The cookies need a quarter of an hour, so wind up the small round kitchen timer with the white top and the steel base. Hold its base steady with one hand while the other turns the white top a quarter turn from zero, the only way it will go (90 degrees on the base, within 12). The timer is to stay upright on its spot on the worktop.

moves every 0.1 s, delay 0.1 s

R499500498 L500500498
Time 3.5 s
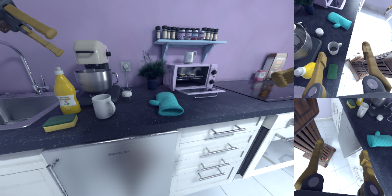C522 R552509283426563521529503596100e575416220 L429490335573564526557465426100e438408288

R496501502500501500500 L503502502499499502500
R491505506501502501500 L510507508497497504493
R482510514502505502500 L520514518495495507500
R474515521503507503500 L529522528492492511496
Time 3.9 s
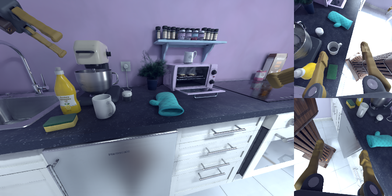C522 R550511285425563523531502595100e576417222 L432492338569567526560465428093e442409290

R468518527504509504500 L535528537491490514500e563527522
R465520529504510505500 L536531543490488516495e567535523
R465521530504510505500 L535533547490488516500e563541524
R464522530504510505500 L532533549490488516500e556546524
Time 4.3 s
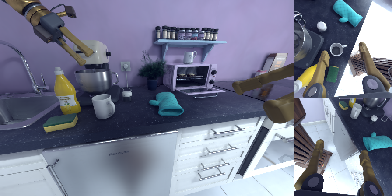C522 R539517295425558533541501591100e578424228 L444502352554581524574468441084e461417295

R464522531504510505500 L529533550490488516500e548551525
R463521531505511505500 L527534552490488516500e540555527
R464521531505511505500 L525534552490488516500e532560529
R464521530504511505500e504546530 L523535552490488516497
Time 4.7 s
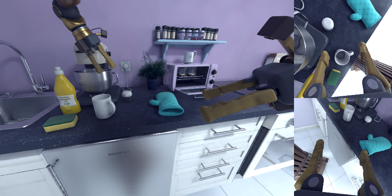C522 R526525306426552544551499586100e581435235 L453514370535592518586476455084e474431303

R463522529504510505500e499547530 L520537552490488516497
R462522529504510505500e494548530 L518539551490488516500
R464521526504510504500e490545528 L515538545491488515500
R467518523504509504500e487540525 L513536537492490514500
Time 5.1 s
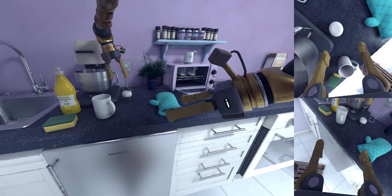C522 R514532316429546553560499580100e581449244 L459527388515599508595488470081e477451312

R472514519504508503500e485534522 L510533528493491512500
R476511515504506503500 L505529518494492510500
R481508511503504502500 L501523508495493508500
R487504505 L498514501
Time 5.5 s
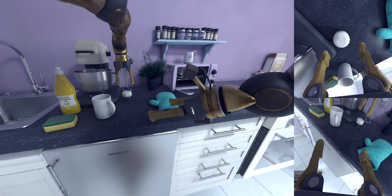C522 R507537323432542560566499576100e575456250 L463537397502600499598498480081e469468320

R492501501501502501500 L498506496
hold
L497500492500499500500
hold
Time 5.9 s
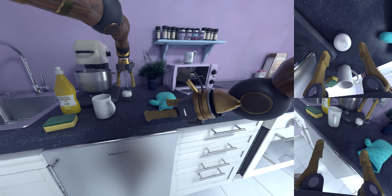C522 R506538324433541561567499574100e574457251 L463539399500600499598500481081e467470321

hold
hold
hold
hold
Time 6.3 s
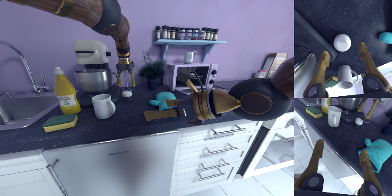C522 R506538324433541561567499574100e574457251 L463539399500600499598500481081e467471321

hold
R496497495
hold
hold
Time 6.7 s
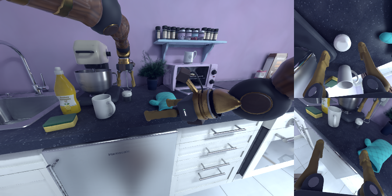C522 R506538324433541561567499574100e574456251 L463539399500600499598500481081e467471321

hold
hold
L494507490500499500500
L494515491
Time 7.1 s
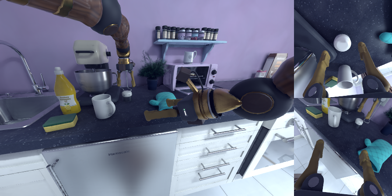C522 R506538324433541561567499574100e574456251 L463539399500600499598500481081e467471321

L494523491
L494526491
L496523490
L498518489
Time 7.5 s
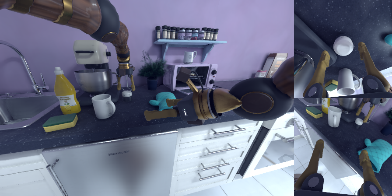C522 R506538324433541561567499574100e574456251 L462548399500600498598500482081e464476322

L499510490
L499505489501501499500
L499501490
L499499489
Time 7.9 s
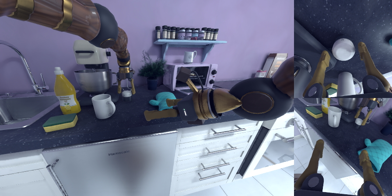C522 R506538324433541561567499574100e574456251 L463551399500600499598500481081e464478322

hold
L497498489500499500477
hold
hold
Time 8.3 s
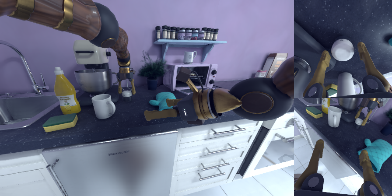C522 R506538324433541561567499574100e574456251 L463551399500600499598500481064e464478323

hold
L497498489
hold
L497498489501500500496
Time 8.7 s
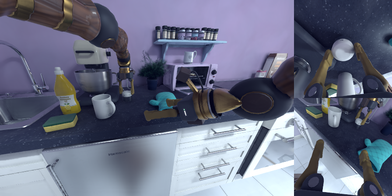C522 R506538324433541561567499574100e574456251 L463551399500600499598500481061e464478323

hold
hold
hold
hold
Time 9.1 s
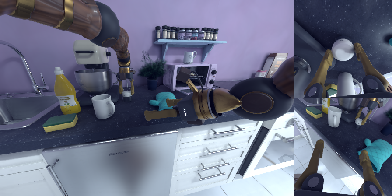C522 R506538324433541561567499574100e574456251 L463551399500600499598500481061e465478322

hold
hold
hold
hold
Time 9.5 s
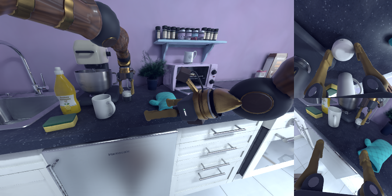C522 R506538324433541561567499574100e574456251 L463551399500600499598500481061e465478322

hold
hold
Le479511507
hold
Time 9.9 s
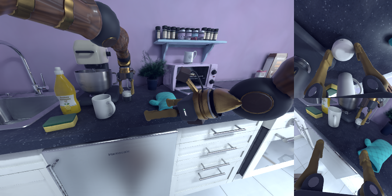C522 R506538324433541561567499574100e574456251 L463551399500600499598500481061e464478322

L496497489500498499500
L498495484500497500500e495500502
L502492480501497500500
L510488472501496499500
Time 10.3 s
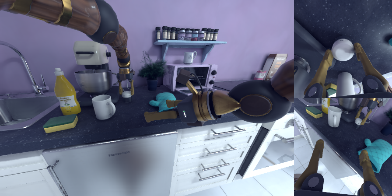C522 R506538324433541561567499574100e574457251 L464551398500600500598500482061e466472321

L510489461500493500500
L513492451499491500500
L516494441499489500500
L522495436500488500500
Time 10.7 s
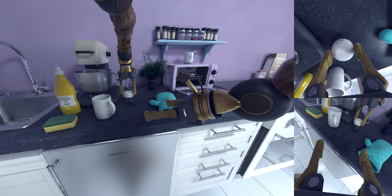C522 R506538324433541561567499574100e574457251 L469548384501600501600500491061e479458313

L525497432500487500500
L525501432499487500500e539492463
L523504436499488500500
L520506444499489500500e524499473
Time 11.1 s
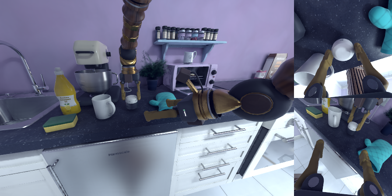C522 R506538324433541561567499574100e574456251 L478548362500600501600500506061e493448298

L516508457499491500500e512498485
L511508469499494499500e503500496
L506507481499496499500e499505505
L503505490e498507507
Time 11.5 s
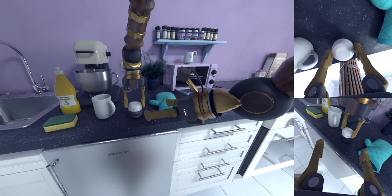C522 R506538324433541561567499574100e574456251 L483551351500600500599500515061e496444292

Le499510508
hold
L499500497
hold
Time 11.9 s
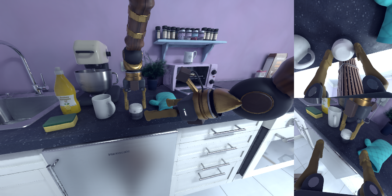C522 R506538324433541561567499574100e574456251 L483551350500600500599500515061e495443293

hold
R492504501501501501500 L499500498500500500490
R486510508502503502500
R477520517502505503500
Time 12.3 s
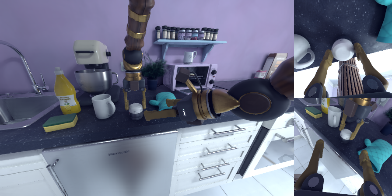C522 R504539325433540562568499573100e572458252 L483551350500600500599500515060e495443293

R471528525503508504500
R467532529504509504500
R465532531504510504500e473567513 Le502514507
R466526533504510504500e478571507
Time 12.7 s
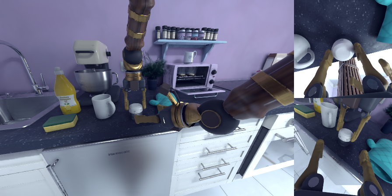C522 R495550335437535570574499567100e562473258 L483551350500600500599500515060e495443293

R469520532504509504500e481571501
R473514529503506503500e481563497
R478509523e483555495
R485504513e492547492
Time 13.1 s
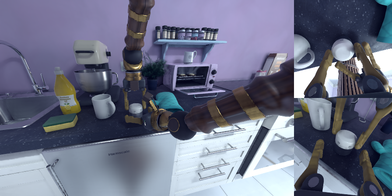C522 R485556346441530575579500561100e555491259 L483551350500600500599500515060e495443293

Re503541489
R497497498e509538487
Re509536487
R497494495e507534486
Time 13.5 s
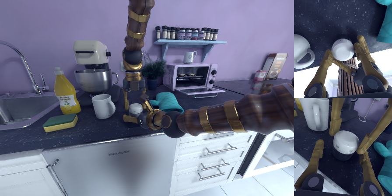C522 R484558349442531576579500561100e556501256 L483551350500600500599500515060e495443293

R497493495501500501492e505533486
R494494498e497532488
R490495502501500501489e488533489
R489496504
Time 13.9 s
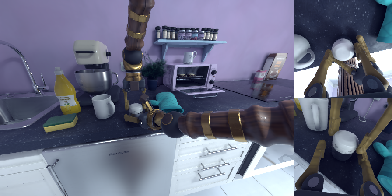C522 R483558350442530576580500561086e556507254 L483551350500600500599500515060e495443293

R490496501
R494496498
hold
hold
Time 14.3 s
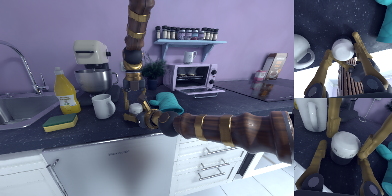C522 R482559352442530576580500561086e553511252 L483551350500600500599500515060e495443293

R496492494500500500460
hold
hold
hold
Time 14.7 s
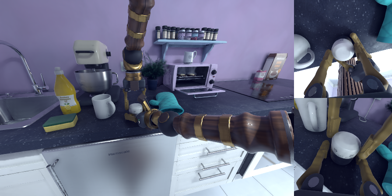C522 R482559352442530576580500560061e553511253 L483551350500600500599500515060e495443293

hold
hold
hold
hold
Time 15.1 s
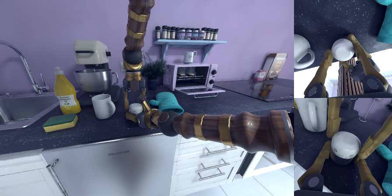C522 R482559352442530576580500561060e553510253 L483551350500600500599500515060e495443293

hold
hold
R496492494
hold
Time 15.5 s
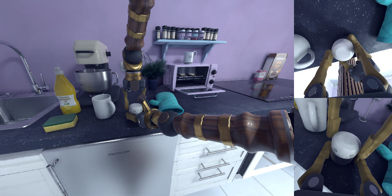C522 R482559352442530576580500561060e553511253 L483551350500600500599500515060e495443293

hold
L499500499501509500500
L499500499501521500500
L499500499501536500500
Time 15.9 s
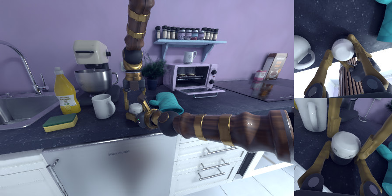C522 R482559352442530576580500560060e553511253 L483551350500600500600500506060e495442293

R495492494 L499500499500549500500
L499500499500559500500
L499501499500565500500
R496492494 L499501499500566500500
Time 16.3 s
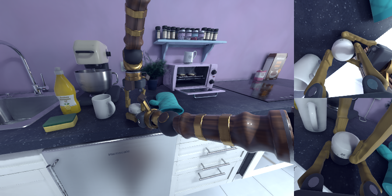C522 R482559352442530576580501560060e553510253 L483551350500600500584501446060e489438296

L499501499500564500500
R496492494501499500500 L499501499500556500500
L499501499500546500500
L499501499500532499500
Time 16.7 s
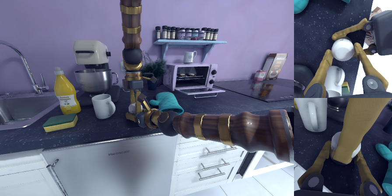C522 R482559352442530576579500561060e553511253 L483551350499600500532501405060e483435299

L499501499500521499500
L499501499500511499500
hold
hold
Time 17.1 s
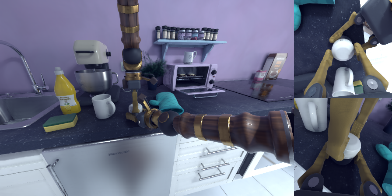C522 R482559352442530576579500561060e553511253 L483551350500600500514500401060e480434301

hold
R496492494501500500520 L499501499501500500507
hold
hold
